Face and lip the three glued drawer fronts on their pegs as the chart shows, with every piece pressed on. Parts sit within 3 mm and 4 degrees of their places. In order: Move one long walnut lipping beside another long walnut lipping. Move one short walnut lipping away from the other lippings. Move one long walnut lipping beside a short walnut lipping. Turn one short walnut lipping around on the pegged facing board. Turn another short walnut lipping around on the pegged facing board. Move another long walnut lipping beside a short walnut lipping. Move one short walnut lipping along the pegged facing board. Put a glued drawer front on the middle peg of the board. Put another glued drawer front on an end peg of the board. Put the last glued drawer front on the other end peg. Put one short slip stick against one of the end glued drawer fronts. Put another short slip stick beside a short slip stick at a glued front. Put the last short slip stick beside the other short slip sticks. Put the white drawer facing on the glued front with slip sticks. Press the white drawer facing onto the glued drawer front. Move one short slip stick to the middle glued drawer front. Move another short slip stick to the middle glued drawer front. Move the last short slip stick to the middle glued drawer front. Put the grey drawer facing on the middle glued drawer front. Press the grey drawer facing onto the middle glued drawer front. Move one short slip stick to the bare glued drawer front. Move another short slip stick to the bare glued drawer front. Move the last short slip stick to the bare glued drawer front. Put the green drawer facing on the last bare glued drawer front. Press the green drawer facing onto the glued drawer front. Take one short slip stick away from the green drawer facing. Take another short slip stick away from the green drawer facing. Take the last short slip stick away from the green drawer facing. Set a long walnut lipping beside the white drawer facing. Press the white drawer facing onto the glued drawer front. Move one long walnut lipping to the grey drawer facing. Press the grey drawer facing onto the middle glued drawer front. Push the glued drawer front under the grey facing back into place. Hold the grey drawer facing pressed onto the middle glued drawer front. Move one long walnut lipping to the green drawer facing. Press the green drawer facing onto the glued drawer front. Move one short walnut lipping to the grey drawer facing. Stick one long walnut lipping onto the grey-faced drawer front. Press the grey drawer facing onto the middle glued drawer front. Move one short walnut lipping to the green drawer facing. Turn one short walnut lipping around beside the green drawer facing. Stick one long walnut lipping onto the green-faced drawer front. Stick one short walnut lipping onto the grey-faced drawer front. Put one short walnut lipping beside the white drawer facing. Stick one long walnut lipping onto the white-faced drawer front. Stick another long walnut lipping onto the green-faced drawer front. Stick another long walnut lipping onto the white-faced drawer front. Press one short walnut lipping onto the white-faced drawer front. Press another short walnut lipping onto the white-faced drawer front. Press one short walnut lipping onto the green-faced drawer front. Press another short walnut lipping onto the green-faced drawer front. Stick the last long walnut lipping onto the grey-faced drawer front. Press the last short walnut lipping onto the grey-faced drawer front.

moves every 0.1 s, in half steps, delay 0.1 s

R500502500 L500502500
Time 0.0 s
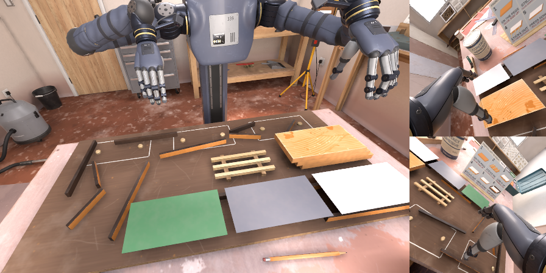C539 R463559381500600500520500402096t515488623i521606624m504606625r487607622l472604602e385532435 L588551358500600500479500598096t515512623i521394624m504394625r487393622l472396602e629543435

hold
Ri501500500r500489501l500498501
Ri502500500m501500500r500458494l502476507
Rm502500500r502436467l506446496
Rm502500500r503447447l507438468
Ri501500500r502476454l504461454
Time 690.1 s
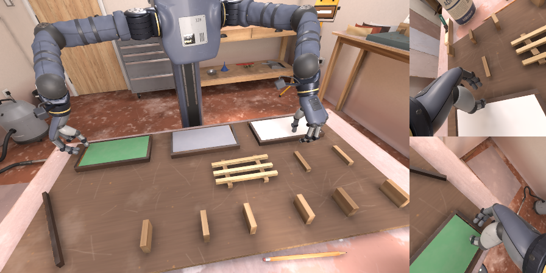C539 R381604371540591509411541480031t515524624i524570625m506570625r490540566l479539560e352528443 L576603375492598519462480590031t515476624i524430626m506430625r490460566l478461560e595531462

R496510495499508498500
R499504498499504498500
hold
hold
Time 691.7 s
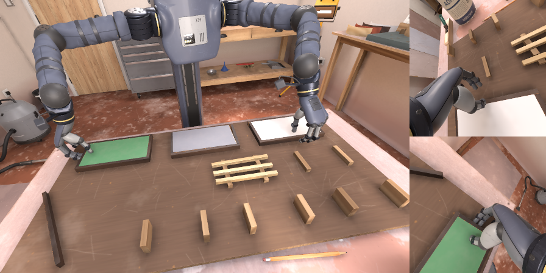C539 R383610370542590506410543488032t515524624i524571625m506570625r490540566l479539560e354529440 L576603375492598519462480590031t515476624i524430626m506430625r490460566l478461560e595531462

R493500499m501499500
R483496497i500499500
R481496498500500504500
R486498498498500510500
R490498498497500512500m499500500
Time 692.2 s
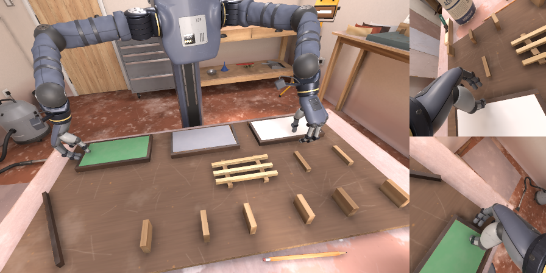C539 R380609370541591506410542487031t515524624i524570625m507570625r490540566l479539560e354529440 L576603375492598519462480590031t515476624i524430626m506430625r490460566l478461560e595531462

R495498498497500512500
R496500500500500513500
R494500501500500513500
R495500498498500514500
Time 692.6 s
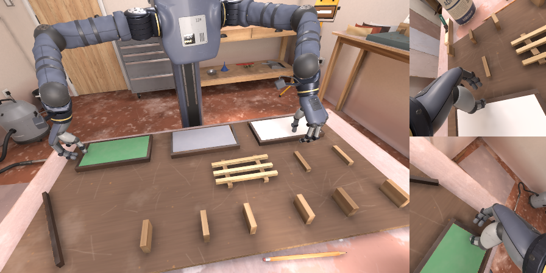C539 R378609369533594505406533487031t515524624i524570625m506570625r490540566l479539560e354529439 L576603375492598519462480590031t515476624i524430626m506430625r490460566l478461560e595531462

R495500498497500512500
R496500500499500512500
R496500500499500512500
R497506499
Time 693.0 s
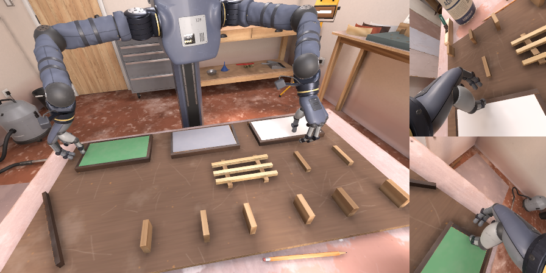C539 R376608369523597504404524487031t515524624i524570625m506570625r490540566l479539560e354529438 L576603375492598519462480590031t515476624i524430626m506430625r490460566l478461560e595531462

R498510501
R498510501
R496506500
R495504498
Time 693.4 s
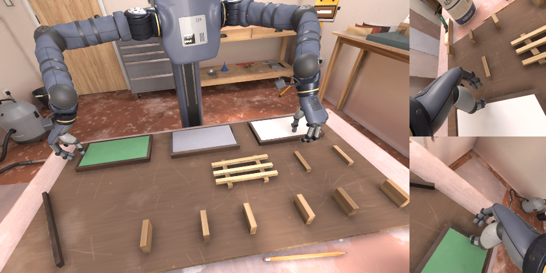C539 R376609369521598503403521486031t515524624i524570625m506570625r490540566l479539560e355529438 L576603375492598519462480590031t515476624i524430626m506430625r490460566l478461560e595531462

R495504498
Rt500502500
hold
hold
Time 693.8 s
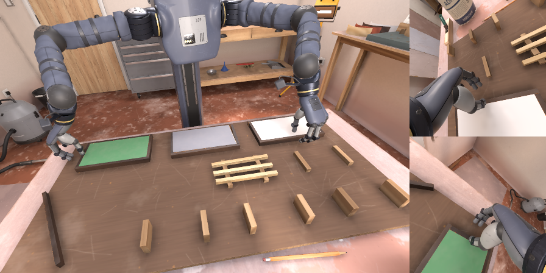C539 R375609369521598503403521486032t515523624i524570625m506570625r490540566l479539560e355529438 L576603375492598519462480590031t515476624i524430626m506430625r490460566l478461560e595531462

Rt500503499
hold
Rt500504499
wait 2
R500494500
R500486500
R504474498500496500500t499500500
R507468496500492500500t500499500
R517478494500482500500
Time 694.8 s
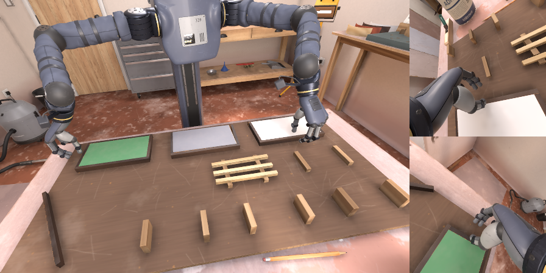C539 R375606369521598503403521485029t515526624i524570625m506570625r490540566l479539560e354529439 L576603375492598519462480590031t515476624i524430626m506430625r490460566l478461560e595531462

R524492490500472500500t500499500
R527498487500466500500
R530500488500464500500
R531498487500464500500
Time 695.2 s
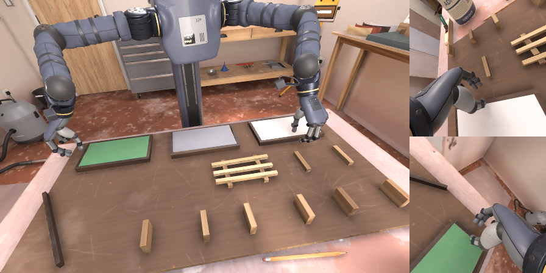C539 R379603367520598507408521468030t515524624i524570625m506570625r490540566l479539560e354529439 L576603375492598519462480590031t515476624i524430626m506430625r490460566l478461560e595531462

R531498487500464500500
R531500487500462500500
R531502490498462501500
R531502490498464501500
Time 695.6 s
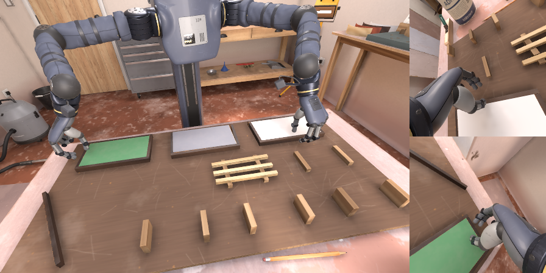C539 R385602364517598513420521443031t515524624i524570625m506570625r490540566l479539560e355529438 L576603375492598519462480590031t515476624i524430626m506430625r490460566l478461560e595531462

R530502488500464500500
R531502487500464500500
R531504487500464500500
R531504487499464498500
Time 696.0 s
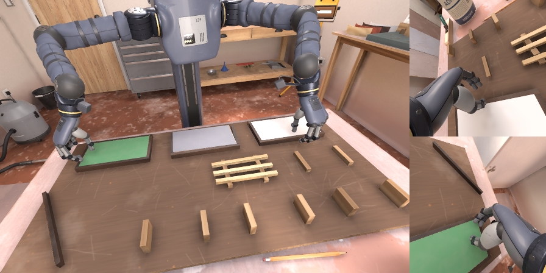C539 R392602362512598517439521423031t515524624i524570625m506570625r490540566l479539560e355529437 L576603375492598519462480590031t515476624i524430626m506430625r490460566l478461560e595531462

R530504488499464498500
R531504490500464500500
R531504490500464500500
R532504489500464500500
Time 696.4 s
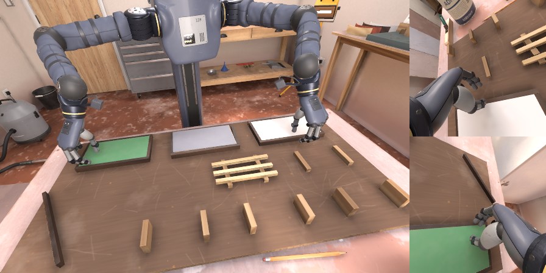C539 R398603359507598520463521410031t515524624i524570625m506570625r490540566l479539560e356530435 L576603375492598519462480590031t515476624i524430626m506430625r490460566l478461560e595531462

R532506489500464500500
R530508488500464500500
R530508488499464498500e506496486
R532508489499462498500
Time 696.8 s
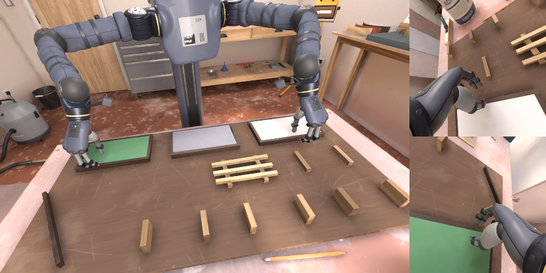C539 R405604356501598521492521403031t515524624i524570625m506570625r490540566l479539560e359531431 L576603375492598519462480590031t515476624i524430626m506430625r490460566l478461560e595531462

R532506489498464501500
R531508490500464500500
R528508489500466500500
R522512491500474500500
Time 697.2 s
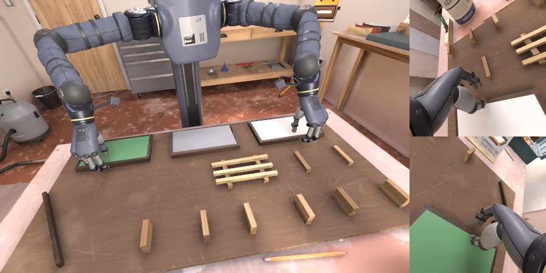C539 R411605354496598521516521404031t515524624i524570625m506570625r490540566l479539560e361531428 L576603375492598519462480590031t515476624i524430626m506430625r490460566l478461560e595531462

R515516495500482500500
R508512498
R504506500499496498500
hold
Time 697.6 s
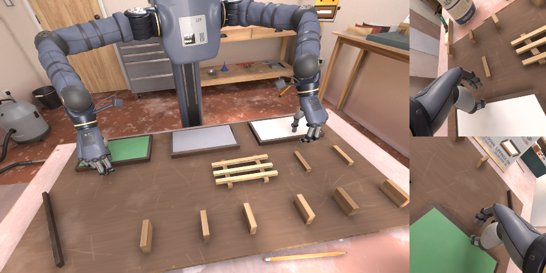C539 R414607353493598520530521407031t515524624i524570625m506570625r490540566l479539560e362532426 L576603375492598519462480590031t515476624i524430626m506430625r490460566l478461560e595531462

hold
hold
R502508499
R503512501501502502500
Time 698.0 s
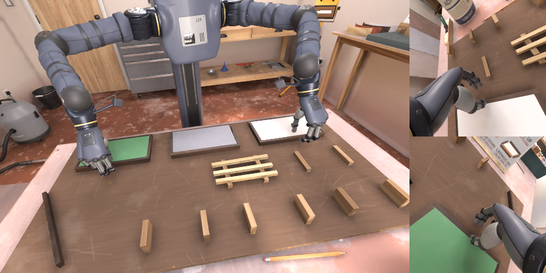C539 R415608353494598520531521407031t515524624i524570625m506570625r490540566l479539560e362532426 L576603375492598519462480590031t515476624i524430626m506430625r490460566l478461560e595531462

R502512499
R503508496
R502506495
R501504493
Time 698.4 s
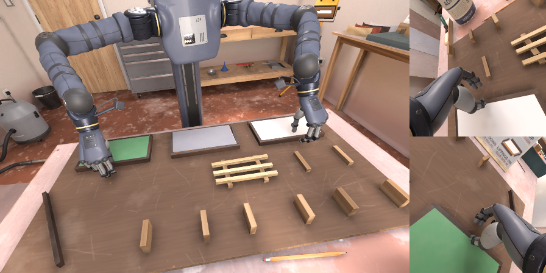C539 R415609352493598520530521407031t515524624i524570625m506570625r490540566l479539560e363533425 L576603375492598519462480590031t515476624i524430626m506430625r490460566l478461560e595531462

hold
hold
Rt500501501
hold
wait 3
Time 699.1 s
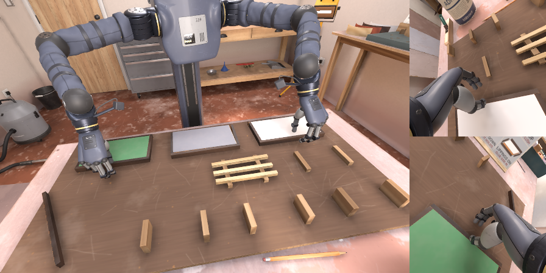C539 R415609352493598520530521407031t515524625i524570625m506570625r490540566l479539560e364533425 L576603375492598519462480590031t515476624i524430626m506430625r490460566l478461560e595531462

R500496500
R500486500t500501499
R498474496497504499500t500500499
R495466489497508499500
R488474475495518498500t500499500
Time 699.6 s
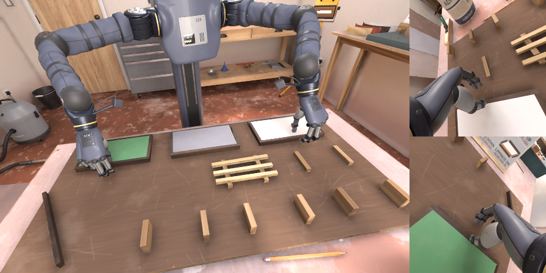C539 R415606351493598520529521407030t515525624i524570625m506570625r490540566l479539560e363532425 L576603375492598519462480590031t515476624i524430626m506430625r490460566l478461560e595531462

R481486460490528498500
R476492456490534498500
R475494454491536500500
R475494454489536501500
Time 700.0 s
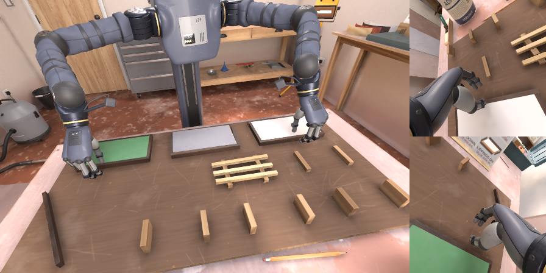C539 R411601344498599515511515402031t515524624i524570625m506570625r490540566l479539560e363532425 L576603375492598519462480590031t515476624i524430626m506430625r490460566l478461560e595531462

R475496454487536502500e514494482
R475498452487536502500
R476498451487536502500
R477500453490536503500
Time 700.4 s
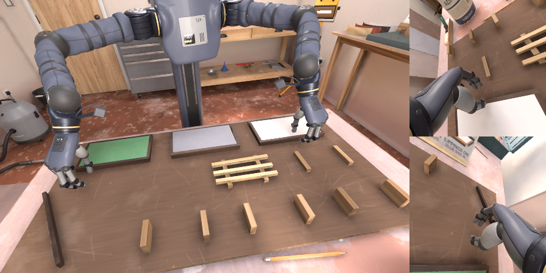C539 R405600333501600507484507402031t515524624i524570625m506570625r490540566l479539560e367532421 L576603375492598519462480590031t515476624i524430626m506430625r490460566l478461560e595531462

R477500453491536504500
R477502453489536505500
R477504453489536505500
R477506453490538507500
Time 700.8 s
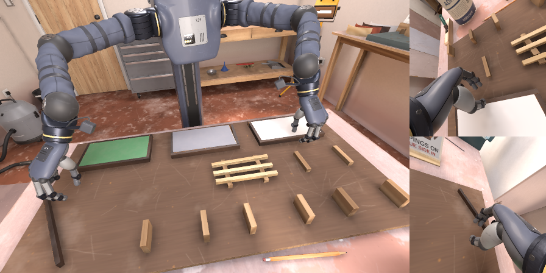C539 R400600322500600499457499410031t515524624i524570625m506570625r490540566l479539560e373534415 L576603375492598519462480590031t515476624i524430626m506430625r490460566l478461560e595531462

R477508453491536509500
R479510452491536509500
R480512454493534508500
R484520468494524505500
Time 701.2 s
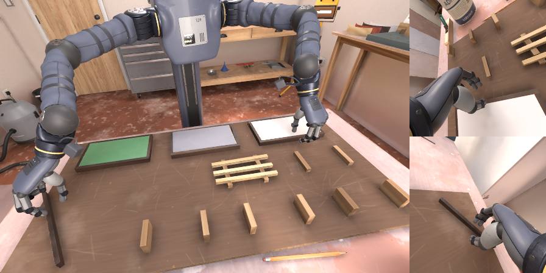C539 R395601312494600493434491425031t515524624i524570625m506570625r490540566l479539560e384537407 L576603375492598519462480590031t515476624i524430626m506430625r490460566l478461560e595531462

R491528482495516504500
R496522491
R500510496 L500502500
hold
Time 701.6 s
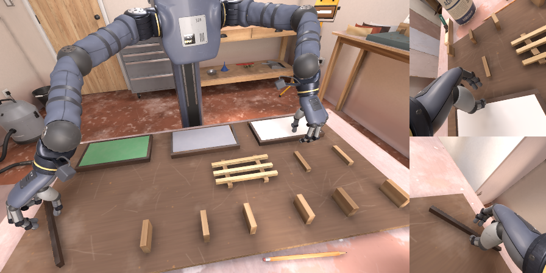C539 R392606307490599492425487435031t515524624i524570625m506570625r490540566l479539560e393540402 L576603375492598519462480590031t515476624i524430626m506430625r490460566l478461560e595531462

R500502500
hold
hold
R501512502t500504500i500495500m500496500
R500522504498502501500t500505500m500495500e504500500
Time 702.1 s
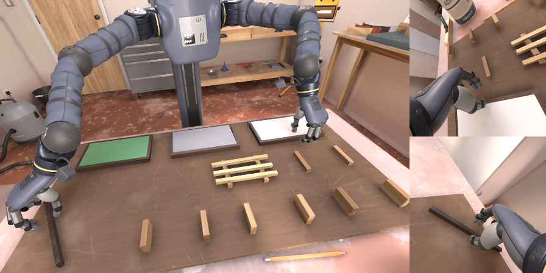C539 R392606306489599491425486435031t515524624i524570625m506569625r490540566l479539560e393541402 L576603375492598519462480590031t515476624i524430626m506430625r490460566l478461560e595531462

R499528503i500495500
R500524500t500504500i500494500m500495500
R503516501t500504500i500495500m500495500
Rt500504500i500494500m500495500
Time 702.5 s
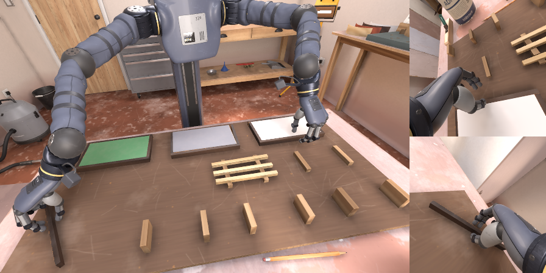C539 R392611307489599491425486435019t515529624i524563626m506563625r490540566l479539560e395542402 L576603375492598519462480590031t515476624i524430626m506430625r490460566l478461560e595531462

Rt500504500i500494500m500495500
Rt500504500m500495500
Rt500504500
Rt500502500
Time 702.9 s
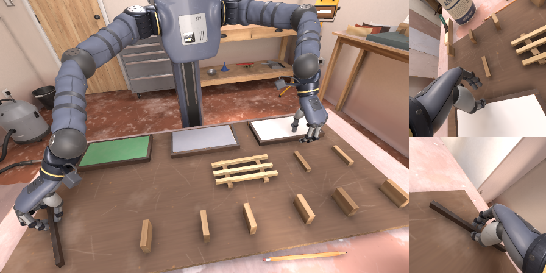C539 R392611307489599491425486435009t515533624i524557626m506557625r490540566l479539560e395542402 L576603375492598519462480590031t515476624i524430626m506430625r490460566l478461560e595531462

Rt500507497i499495498m500497498r500500499l500500499
R500500500t501514495i498491497m500494497r500500497l500500497
R500488500t502517494i498491496m500493496
R504474503500498500500t502517494i498491497r500500497
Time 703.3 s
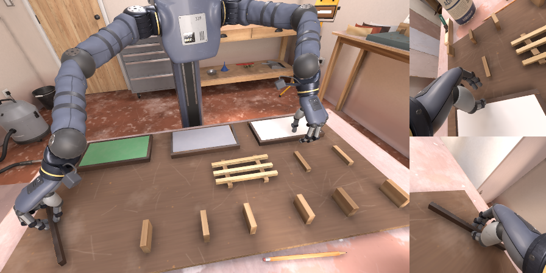C539 R392610307489599491425486435006t515535624i524555625m506556625r490540564l479539557e394542402 L576603374492598519462480590031t515476624i524430626m506430625r490460566l478461560e595531462

R521472521500492500500t503518493m499493496r500500497l501501498
R543476542500488500500i498491497l501501498
R558478561500484500500t502517494r500500497l501501498
R568480571500480500500r500500497l500500498
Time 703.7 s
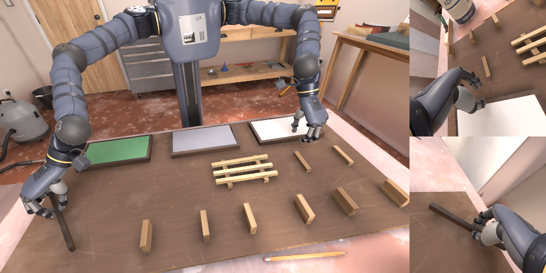C539 R400604315490599489431485429005t515536624i524555626m505556624r490540561l479540555e385538406 L576603375492598519462479590031t515476624i524430626m506430625r490460566l478461560e595531462

R573488576502478499500e459482525
R574498575502478499500t502516494m500493497r500501497l500500498e469484519
R575502577502478499500
R575502577502478499500t502515495i498492497m500494498l500501498
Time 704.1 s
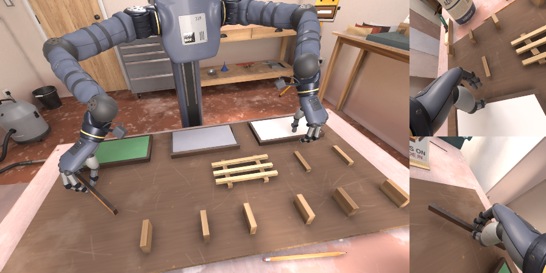C539 R413602329491599488441485420005t515536624i524555626m506556624r490540558l479540553e379535410 L576603375492598519462479590031t515476624i524430626m506430625r490460566l478461560e595531462

R573504578502478499500
R573504578502478499500t502514495m500494497r499501499
R575504577502478499500l500501499e498498501
R575504577500478500500t502513496r500501499e506498495
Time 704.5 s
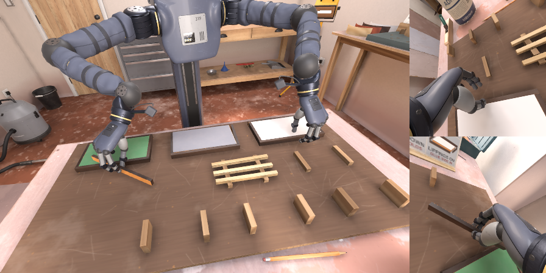C539 R429602346494599487455486412005t515535624i524555626m506556625r490541557l478541551e376536413 L576603375492598519462480590031t515476624i524430626m506430625r490460566l478461560e595531462

R574504575500478500500r500502499e512504492
R574504575503478501500e516506488
R574502575502478499500e522510485
R573502576500478500500e527512482
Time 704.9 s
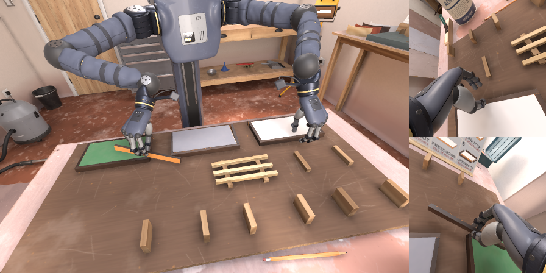C539 R446602363496599486471485405006t515535624i524555626m506556624r490543556l478542551e378537411 L576603375492598519462480590031t515476624i524430626m506430625r490460566l478461560e595530462

R573502576500478500500e534512479
R575504577502478499500e543512475
R575504577503478501500i498493497m500495498
R574502575501478502500
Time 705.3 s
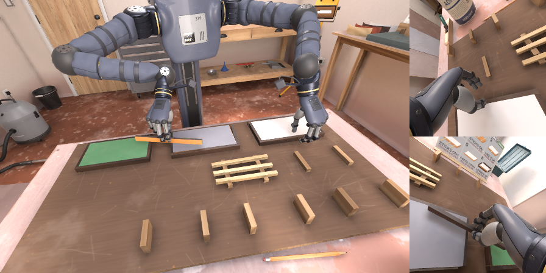C539 R464602382498599486489486402006t515535624i524555625m506556624r490543556l478542551e389541405 L576603375492598519462480590031t515476624i524430626m506430625r490460566l478461560e595531462

R573502576500478500500
R573504576502478499500i499493497e570518475
R573504576502478499500e577518476
R571504572500478500500e580522481
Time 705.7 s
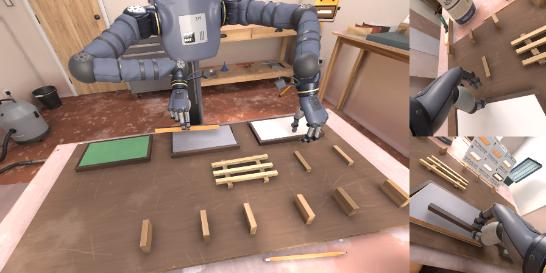C539 R478602396501599486503486401006t515535624i523555625m507556625r490543556l478542551e400546401 L576603375492598519462480590031t515476624i524430626m506430625r490460566l478461560e595531462

R556520555500484500500e564526491
R535536536500490500500t503514495e542528500
R515542517e520522504
R504536505
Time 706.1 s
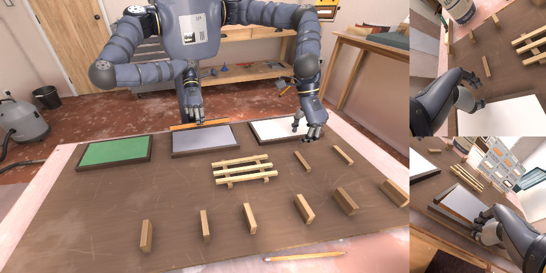C539 R488607407502599486514486402006t515535624i524555625m507556625r490543556l478542551e414552399 L576603375492598519462480590031t515476624i524430626m506430625r490460566l478461560e595531462

R500524500t502515495i498492497m499494497
Ri498491497m499493497
hold
Rt502516495
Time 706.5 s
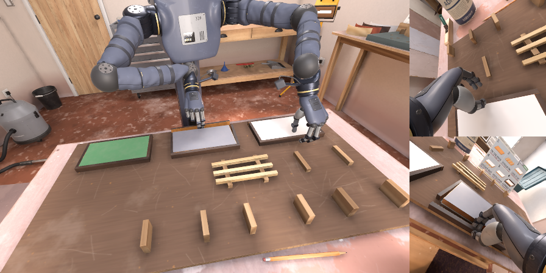C539 R488611407502599486514485402005t515536624i524555625m506556625r490543556l478542551e414554400 L576603375492598519462480590031t515476624i524430626m506430625r490460566l478461560e595530462

hold
hold
R500506500t501507497i499495498m500497498
Rt500499500i500499500m500499500
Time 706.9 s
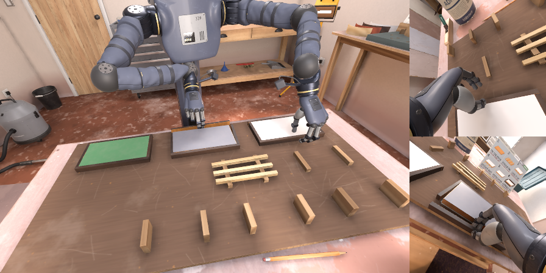C539 R488611407502599486514486402005t515536624i524555626m506556625r490543556l478542551e414554400 L576603375492598519462480590031t515476624i524430626m506430625r490460566l478461560e595530462

Rt500498500i500501500m500501500
Rt500497500i500503500m500503500
Rt500497500i500504500m500504500
Rt500492500i500511500m500510500r500499502l500499501
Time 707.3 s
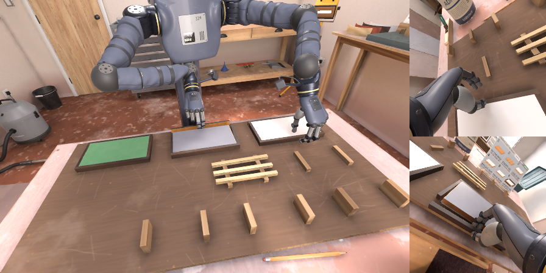C539 R488611407502599486514486402011t515532624i524558626m506558624r490543556l478542551e414554400 L576603375492598519462480590031t515476624i524430626m506430625r490460566l478461560e595531462

Rt500491501i500512500m500514501r500497503l501497503
Rt500493500m500515500r500499505l500499504
Rm500514501r500499503l501498504
Rm500513502r500501505l500499506
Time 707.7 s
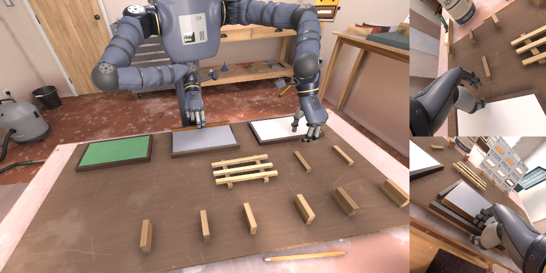C539 R488611408502599486514486402028t515524624i524568625m506566623r490541560l478540554e415554400 L576603375492598519462480590031t515476624i524430626m506430625r490460566l478461560e595530462

Ri500502500m500511503r500499505
Ri500502500m500511503r500499505
R499504498500500500500m500511504l501500501
R498502505497500499500m500511504
